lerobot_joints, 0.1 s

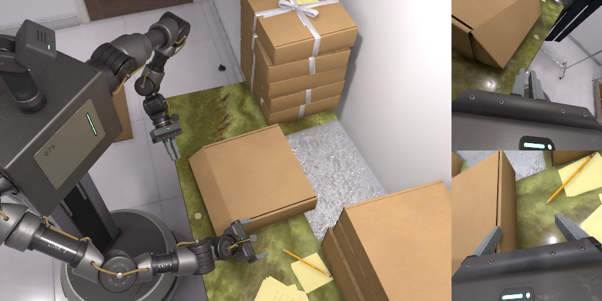R joints 55 -6 -77 46 -30 -9 -115, 611 174 83, 31 68 -67, 81 -56 -20, 110. L joints -15 71 -88 119 52 4 -136, 186 319 68, 69 -49 -53, -42 -87 26, 10. Torso joints 811. Camera 844 -375 1491, -29 47 -83, 86 50 -2
{"right_j1.pos": 54.8, "right_j2.pos": -6.3, "right_j3.pos": -77.4, "right_j4.pos": 46.3, "right_j5.pos": -30.0, "right_j6.pos": -9.0, "right_j7.pos": -114.8, "right_grip.pos": 100, "left_j1.pos": -15.0, "left_j2.pos": 70.8, "left_j3.pos": -88.1, "left_j4.pos": 118.9, "left_j5.pos": 52.1, "left_j6.pos": 3.6, "left_j7.pos": -135.7, "left_grip.pos": 9, "t1.pos": 810.9}

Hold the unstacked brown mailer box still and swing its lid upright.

{"right_j1.pos": 54.7, "right_j2.pos": -7.4, "right_j3.pos": -79.0, "right_j4.pos": 44.3, "right_j5.pos": -29.3, "right_j6.pos": -10.4, "right_j7.pos": -116.1, "right_grip.pos": 100, "left_j1.pos": -16.4, "left_j2.pos": 66.4, "left_j3.pos": -86.8, "left_j4.pos": 118.1, "left_j5.pos": 56.3, "left_j6.pos": 5.0, "left_j7.pos": -129.8, "left_grip.pos": 13, "t1.pos": 810.1}
